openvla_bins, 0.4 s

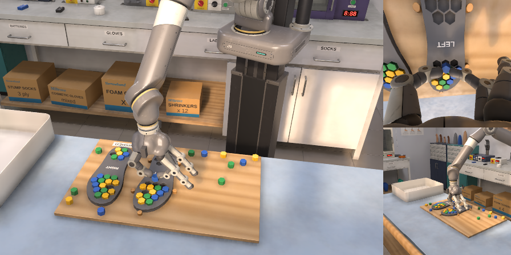R -112 152 1199, 7 84 54, 97 7 -23, 12, tips 0 -21 158, 30 116 164, 0 14 160, -30 116 164. Base. Camera 862, 1 -83 -56

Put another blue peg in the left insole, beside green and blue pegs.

144 133 126 127 118 122 0 128 128 128 128 128 128 128 128 128 128 128 128 128 128 128
